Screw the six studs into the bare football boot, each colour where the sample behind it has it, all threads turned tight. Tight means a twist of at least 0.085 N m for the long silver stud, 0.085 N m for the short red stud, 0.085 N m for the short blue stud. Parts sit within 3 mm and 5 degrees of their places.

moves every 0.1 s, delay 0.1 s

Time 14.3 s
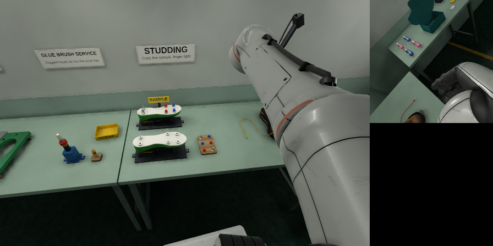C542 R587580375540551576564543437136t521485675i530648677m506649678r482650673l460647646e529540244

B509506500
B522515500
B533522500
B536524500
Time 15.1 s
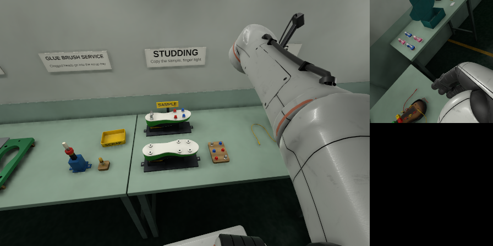C542 R587580375540551576564543437136t521484675i530649677m506649678r482650673l460647646e530540243

R502499498
hold
hold
hold
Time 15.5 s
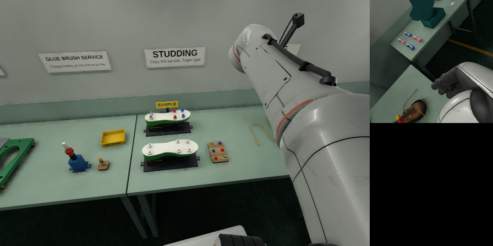C542 R587580375540551576564543437136t521484675i530649677m506649678r482650673l460647646e529540244

hold
hold
Ri501500500r500497501
Ri502500500m501500500r500465500l501486506
Ri503500500m502500500r501423476l505444506
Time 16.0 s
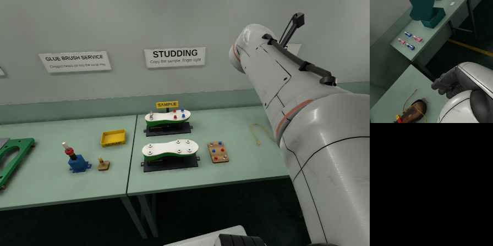C542 R587580375540551576564543437136t521485675i531648677m506649678r482640674l460644648e529540244

Rm503500500r503418439l510413476
Rr504449424l508429440
Ri501500500r502484448l504466438
Rl501497464
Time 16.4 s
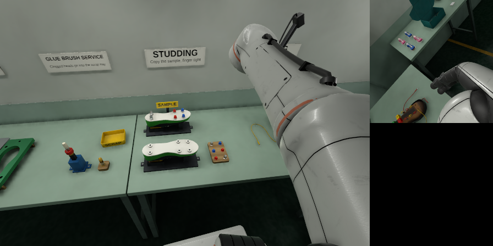C542 R587580375540551576564543437136t521484675i533648677m509649678r486557599l469554598e529540244

Rr500500497l501500491
R500502500500499500500t500503501i500494501m500497500r500500499l501501495
R498509502498496501500t500509501i500488501m500491500
R495518506496491501500t500511501i500486500m500488500
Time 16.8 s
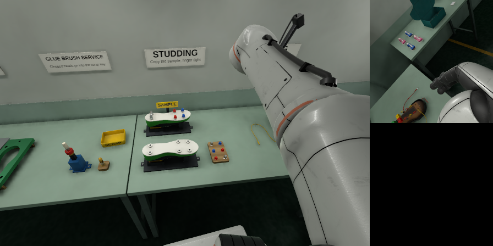C542 R587582376538552576566543438134t522488676i533641678m509646678r486557595l470555586e528540244

R491530512492483502500t500511500i500489500m500488500
R486538517488475502500t500511500i500489500m500488500
R483541521484467501500t500513500i500487500m500488500
R481540523482463500500t500513500i500488500m500488500
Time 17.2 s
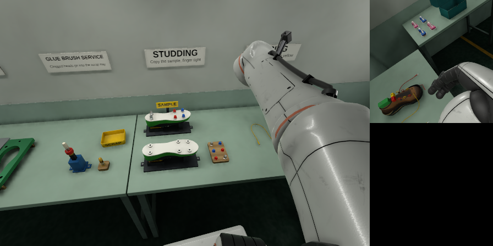C542 R580598383510566575583536458102t522503677i533625678m509629678r486557594l470555585e527540245

R481538525482461498500t500512500i500488500m500488500
R481535526482460496500t500511500i500488500m500488500
R479535528482458492500t500511500i500488500m500488500
R476536530483456489500t500510500i500488500m500488500
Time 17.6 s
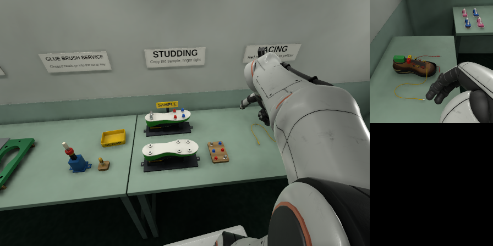C542 R569615393476585548597524505072t522518677i533609678m509614678r486557594l470555585e528537257

R473539531484455486500t500510500i500488500m500488500
R472542530486454483500t500509500i500488500m500488500
R471544528490456482500t500510500i500488500m500488500
R471546526493458483500t500510500i500495500m500488500
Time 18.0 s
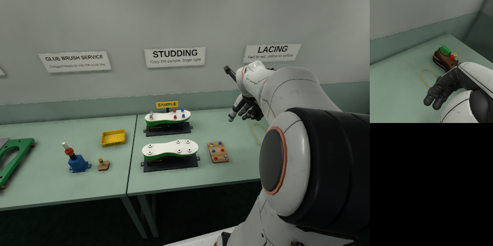C542 R557634404479597510577510563045t521530677i534594678m509598678r486557594l470555585e532537275

R474547521496463484500t500510500i500494500m500490500
R480547516499469486500t500511500m500495500
R487538509501479491500t500502499m500498499r500501499
R493526504501488495500t499500500m500499500
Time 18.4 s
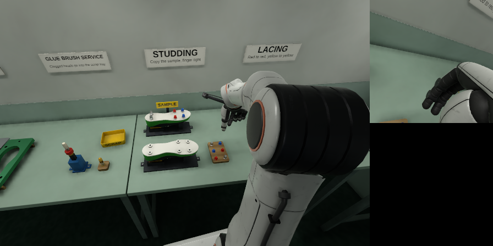C542 R550653410498600498542502591026t522542677i534588678m509589678r486557594l470555585e533540288

R497515500502494498500t500503500
R499508499t501509499i499495499m500497499r500500499l500501499
R500502499501499500500t500501500i500499500m500499500
Rt500501500r500500501l501500500
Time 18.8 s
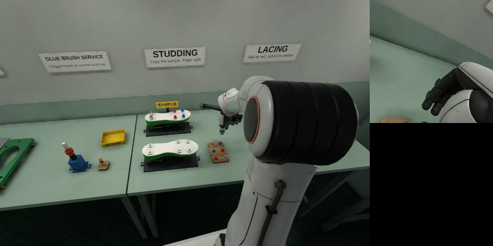C542 R549658411500600500537500593019t522546676i533585678m509587677r486557593l469556584e533540290

Rt499499501r500500501
Ri500502500
Ri500501500
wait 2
R501499498
hold
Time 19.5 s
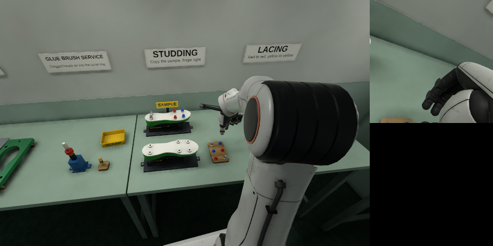C542 R549658411500600500537500593022t521545677i533588678m509588678r486557594l470555585e533540290

hold
hold
R500506500
R499514501
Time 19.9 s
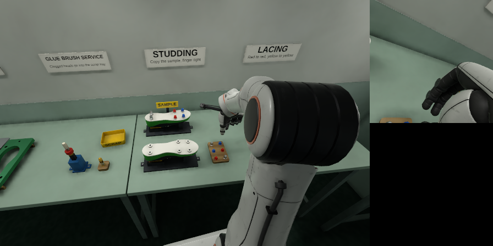C542 R549659411500600500537500593022t521545677i533588678m509588678r486557594l470555585e533540291

R499525503
R499531505
R499534503
R499531501
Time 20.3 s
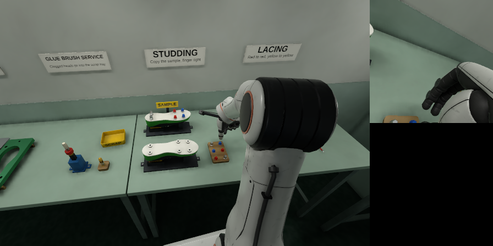C542 R549672412500600499537501593022t521545677i533588678m509588678r486557594l470555585e533543299

R500522499
R500512499
R500504499
hold
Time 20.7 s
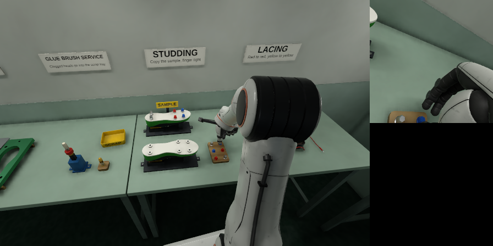C542 R549679413500600500537500593022t521545677i533588678m509588678r486557594l470555585e534545304

hold
hold
R501502499500502500500
R501506499500504500500
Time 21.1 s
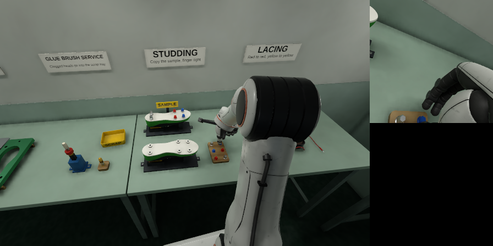C542 R549679413500600500538500593022t521545677i533588678m509588678r486557594l470555585e534545304

R501510500500507500500
R502512500500508500500
R501510500500505500500
R501507499
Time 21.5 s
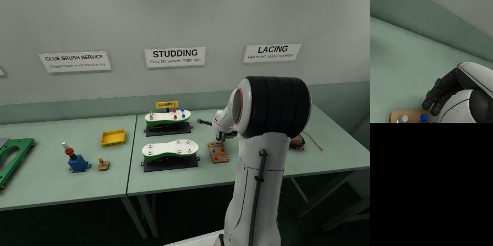C542 R549684413500600499546501589022t521545677i533588678m509588678r486557594l470555585e533547308

R500504500
R500503499
hold
hold
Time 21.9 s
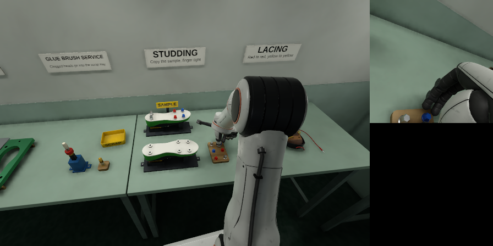C542 R549685413500600500546500589022t521545677i533588678m509588678r486557594l470555585e533548309

hold
R500501499t501500500
R500500499t501503500i500497500m500497500
Rt500505500i500495500m500495500
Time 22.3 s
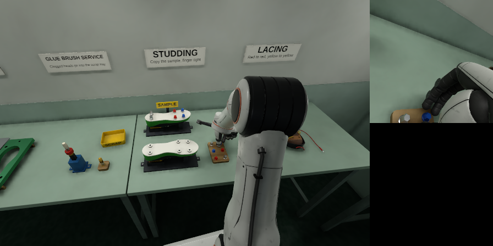C542 R549685413500600499547501589020t521546677i533587678m509587678r486557594l470555585e533548309

R501499500i500495500m500495500
Rt500506500i500500499m500495500
Rt500505500m500495500
Rt500505500i500502500m500495500
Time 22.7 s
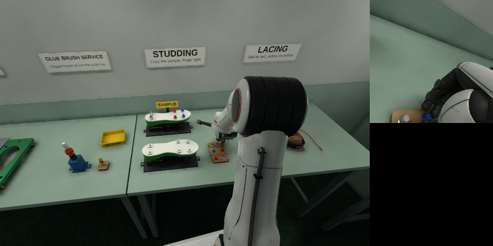C542 R549685413500600500546500589010t521551677i534585678m509581678r486557594l470555585e533548309

R500500499t500506500m500495500
Rt500503499m500499499
Rt500505498i500498499m500498498r500500496l500501497
Rt500504498
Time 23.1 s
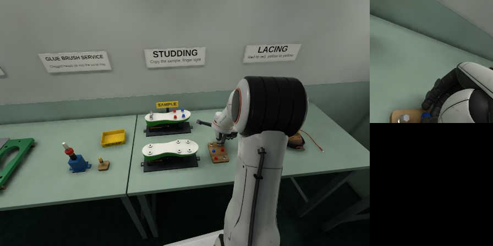C542 R549685413500600500546500589008t522553677i534586678m509580678r486557593l470556584e533548309

Rt500506498i500497499m500495498r500500496l501500496
Rt500505499r500501496l501501497
hold
Rr500501497l500501497
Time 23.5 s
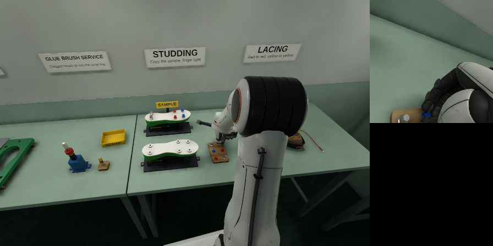C542 R549685413500600500546500589006t522554677i534583677m509580678r486558588l470557579e533548309

R500498499
R500497499
R500495500
R500493500
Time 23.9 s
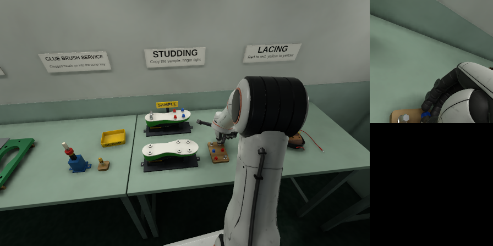C542 R549684413500600500546500589004t522555677i534584677m509579678r486558586l470557577e533547308

R500491499
R500489499
R500483499500496500500
R499477499500492500500
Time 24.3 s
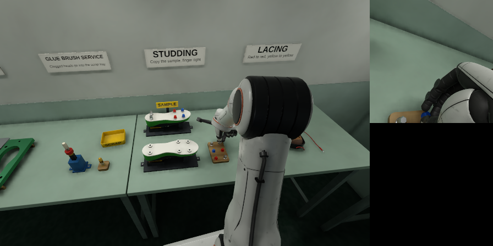C542 R549679413500600500544500590004t522555677i534583677m509578678r486558586l470557577e533546305

R499477498500490500500
R498482498500489500500
R498485498500489500500t498503499
R498487499500489500500
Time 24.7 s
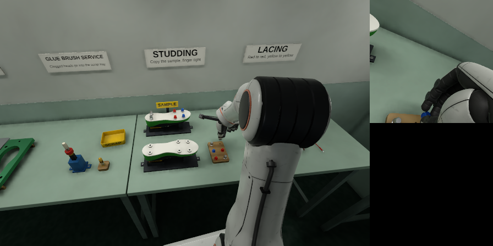C542 R548671412501600500530500596004t522555677i534583677m509578678r486558586l470557577e534543299

R498488499500490501500
R497488498500490501500
R497488498500489500500
R497489498500489500500
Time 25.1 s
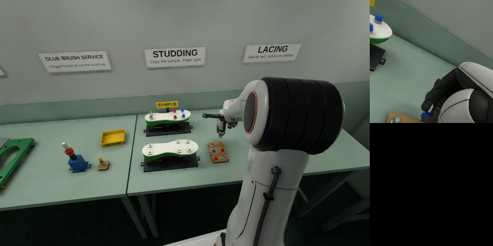C542 R547666412501600500514500599004t522555677i534583677m509578678r486558586l470557577e535542296

R496489498500488500500
R495487497500486500500
R494485497500483501500
R494485497500481501500
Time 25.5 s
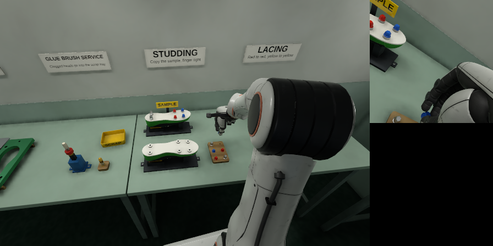C542 R545661411501600500493500600004t522555677i534583677m509578678r486558586l470557577e535541293

R492483496499478501500
R489481494499473501500
R487479494500470501500
R483479493499464501500
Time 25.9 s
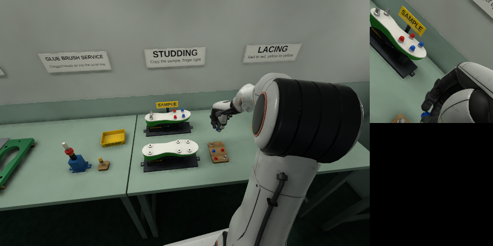C542 R540652410501600501455500589004t522555677i534583677m509578678r486558586l470557577e537541293

R478478491499457501500
R474478489499452501500
R470479486498450501500
R466482485497448501500
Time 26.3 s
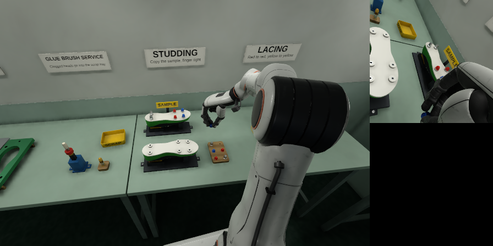C542 R529643405501600502408500539004t522555677i534583677m509578678r486558586l470557577e538544301

R463485484497448500500
R459490483497449500500
R455494481497451500500
R460499482497460500500
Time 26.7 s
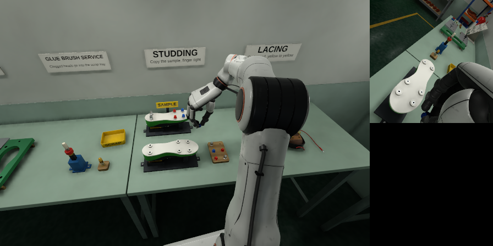C542 R512638399500600502406501465004t522555677i534583677m509578678r486558586l470557577e533550313

R471503486497474500500
R484505491497487500500
R493505495
R498504498
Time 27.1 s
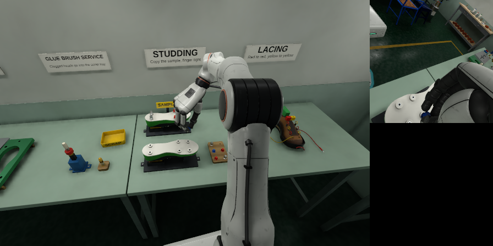C542 R503639395500600500418500442004t522555677i534583677m509578678r486558586l470557577e529553317

R501501499499500500500
hold
hold
hold
R501505498
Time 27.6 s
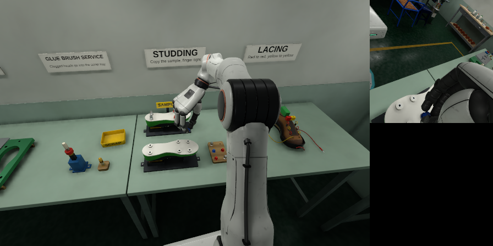C542 R503640395500600499418500442004t522555677i534583677m509578678r486558586l470557577e529553318

R501511497
R500514498
R500514498
R500511498
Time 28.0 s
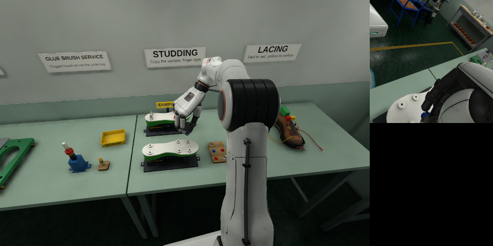C542 R503644394500600499418500442004t522555677i534583677m509578678r486558586l470557577e529554319

R501506499
R501502499
hold
hold
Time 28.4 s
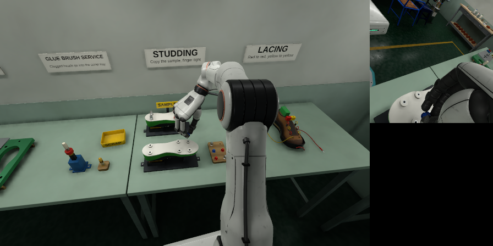C542 R503647394500600499418499442004t522555677i534583677m509578678r486558586l470557577e529554319

hold
R500505499
R500511499
R501516500
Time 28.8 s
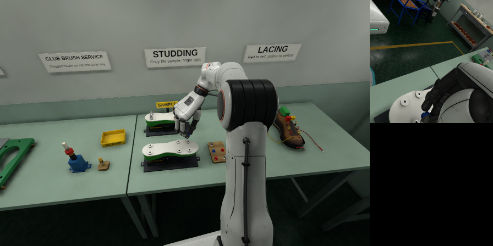C542 R503650394500600499418500442004t522555677i534583677m509578678r486558586l470557577e529555320

R501516500
R500513499
R500509499
R500505499501500500500
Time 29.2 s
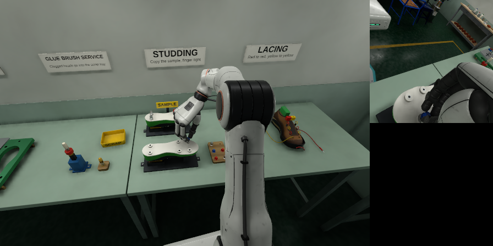C542 R503656394500600499418500442004t522555677i534583677m509578678r486558586l470557577e529556322

R501502499
R501500499
hold
hold
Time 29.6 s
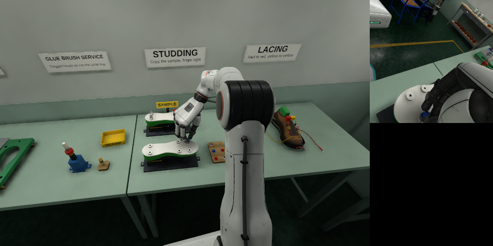C542 R503657394500600500418500442004t521556676i534584677m509578678r486558586l470557577e529556321

R500498499
R500496499
R500495499
R501495499
hold
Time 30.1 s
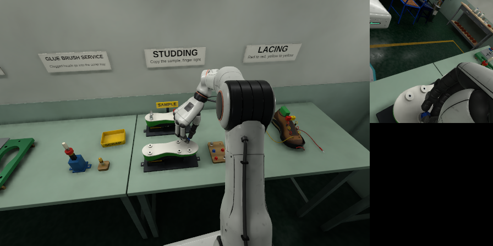C542 R503655394500600500418500442004t521556676i534584677m509578678r486558586l470557577e529556321

R500498499
R500499499
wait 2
R500501500
R500502500
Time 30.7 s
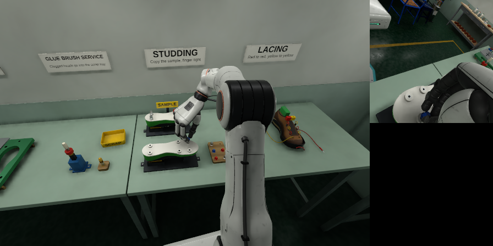C542 R503655394500600500418500442004t521556676i534584677m509578678r486558586l470557577e529556321

hold
R500501499
R500502499
R500503499
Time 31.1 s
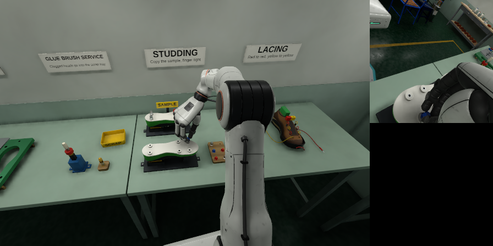C542 R503656395500600500418500442004t521556676i534584677m509578678r486558586l470557577e529556322

hold
hold
R501498499
R501496499
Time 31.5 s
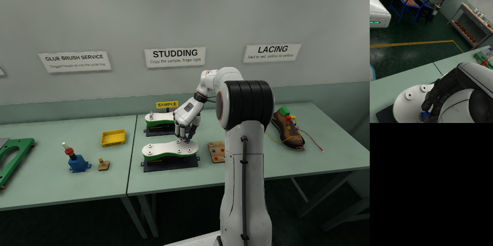C542 R503656395500600500418500442004t521556676i534584677m509578678r486558586l470557577e529556322

R502496499
hold
R502499499
R501501499
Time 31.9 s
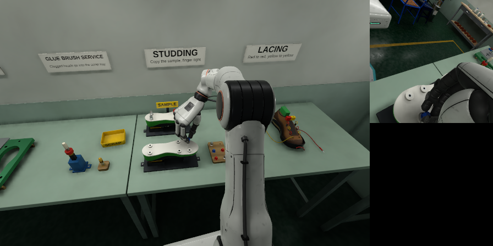C542 R503655395500600500418500442004t522556676i534584677m509578678r486558586l470557577e529556321

R501502499
R500503499
hold
Ri499498500r500501499
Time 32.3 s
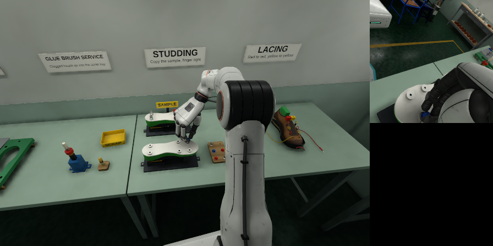C542 R503656395500600500418500442004t521556676i534584677m509578678r486558586l470557577e529556322

hold
hold
R501498499
R500497499
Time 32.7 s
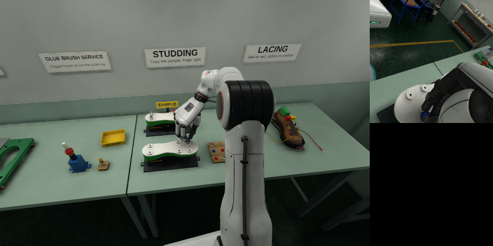C542 R503656395500600500418500442004t521556676i533583678m509578678r486559585l470557577e529556322

R499497498
R498497497
hold
R500500499
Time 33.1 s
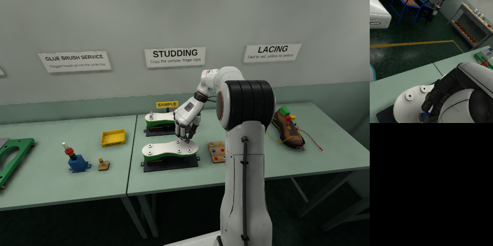C542 R503655394500600500418500442004t521555677i533583678m509578678r486559585l470557577e529556321

R500503499
R500504499
hold
Ri500499500m500499500
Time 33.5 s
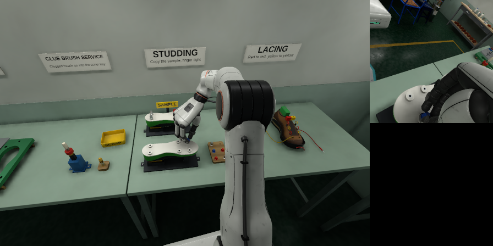C542 R503657394500600500418500442004t521554677i533583678m509577677r486559585l470557577e529556321

hold
hold
R500500499
R500501499
hold
